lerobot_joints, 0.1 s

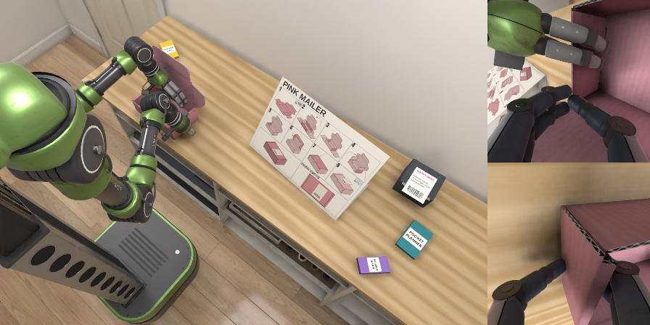R joints -36 1 94 -30 -92 -52, 478 5 25, 33 30 -90, -10 96 28, 5, tips 0 -11 142, 12 11 146, -12 11 145. L joints -7 5 98 10 -94 -83, 518 41 106, 8 -78 -62, 11 63 -77, 0, tips 0 7 146, 12 -5 147, -12 -5 147. Torso joints 728. Base. Camera 57 -640 1117, 36 30 -88, 64 -77 0
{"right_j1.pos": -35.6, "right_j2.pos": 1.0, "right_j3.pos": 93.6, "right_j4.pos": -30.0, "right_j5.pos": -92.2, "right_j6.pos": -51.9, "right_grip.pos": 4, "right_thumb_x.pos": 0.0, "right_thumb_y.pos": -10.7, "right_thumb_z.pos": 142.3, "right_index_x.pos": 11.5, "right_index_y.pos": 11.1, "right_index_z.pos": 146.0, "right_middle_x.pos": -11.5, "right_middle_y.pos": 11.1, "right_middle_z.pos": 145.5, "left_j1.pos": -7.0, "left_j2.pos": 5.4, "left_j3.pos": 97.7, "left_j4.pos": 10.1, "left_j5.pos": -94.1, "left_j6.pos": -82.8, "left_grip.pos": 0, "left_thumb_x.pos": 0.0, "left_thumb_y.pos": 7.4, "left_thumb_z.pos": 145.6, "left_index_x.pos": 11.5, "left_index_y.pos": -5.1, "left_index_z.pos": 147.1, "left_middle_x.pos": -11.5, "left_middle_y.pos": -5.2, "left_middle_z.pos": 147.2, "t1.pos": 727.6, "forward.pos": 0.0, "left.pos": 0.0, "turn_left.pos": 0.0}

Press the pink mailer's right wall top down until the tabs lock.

{"right_j1.pos": -35.5, "right_j2.pos": 1.1, "right_j3.pos": 93.1, "right_j4.pos": -30.0, "right_j5.pos": -91.8, "right_j6.pos": -51.8, "right_grip.pos": 0, "right_thumb_x.pos": 0.0, "right_thumb_y.pos": -7.5, "right_thumb_z.pos": 141.4, "right_index_x.pos": 11.5, "right_index_y.pos": 3.0, "right_index_z.pos": 143.0, "right_middle_x.pos": -11.5, "right_middle_y.pos": 4.0, "right_middle_z.pos": 142.6, "left_j1.pos": -11.0, "left_j2.pos": 6.9, "left_j3.pos": 94.5, "left_j4.pos": 13.6, "left_j5.pos": -91.1, "left_j6.pos": -79.1, "left_grip.pos": 0, "left_thumb_x.pos": 0.0, "left_thumb_y.pos": 0.4, "left_thumb_z.pos": 142.6, "left_index_x.pos": 11.5, "left_index_y.pos": 0.9, "left_index_z.pos": 144.1, "left_middle_x.pos": -11.5, "left_middle_y.pos": 0.8, "left_middle_z.pos": 144.2, "t1.pos": 727.4, "forward.pos": 0.0, "left.pos": 0.1, "turn_left.pos": 0.0}
